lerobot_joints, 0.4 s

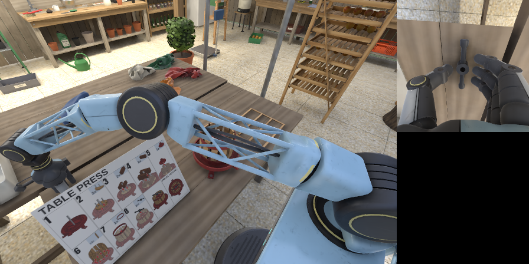R joints -19 75 24 46 -26 63 41, 869 429 36, 0 0 -100, 100 -4 0, 44, tips 0 -35 176, 30 33 178, 0 33 178, -30 33 178. Torso joints 553. Camera 219 372 744, 46 -55 -70, -76 -65 2
{"j1.pos": -19.4, "j2.pos": 74.7, "j3.pos": 23.5, "j4.pos": 45.7, "j5.pos": -25.9, "j6.pos": 63.2, "j7.pos": 40.7, "grip.pos": 29, "thumb_x.pos": 0.0, "thumb_y.pos": -35.2, "thumb_z.pos": 175.8, "index_x.pos": 30.3, "index_y.pos": 32.5, "index_z.pos": 177.7, "middle_x.pos": 0.0, "middle_y.pos": 32.6, "middle_z.pos": 177.8, "ring_x.pos": -30.3, "ring_y.pos": 32.6, "ring_z.pos": 177.8, "t1.pos": 552.8}

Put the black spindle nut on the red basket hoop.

{"j1.pos": -19.6, "j2.pos": 75.6, "j3.pos": 23.3, "j4.pos": 45.3, "j5.pos": -25.9, "j6.pos": 62.6, "j7.pos": 40.6, "grip.pos": 29, "thumb_x.pos": 0.0, "thumb_y.pos": -35.2, "thumb_z.pos": 175.6, "index_x.pos": 30.3, "index_y.pos": 32.9, "index_z.pos": 177.6, "middle_x.pos": 0.0, "middle_y.pos": 33.1, "middle_z.pos": 177.8, "ring_x.pos": -30.3, "ring_y.pos": 32.3, "ring_z.pos": 177.8, "t1.pos": 552.8}
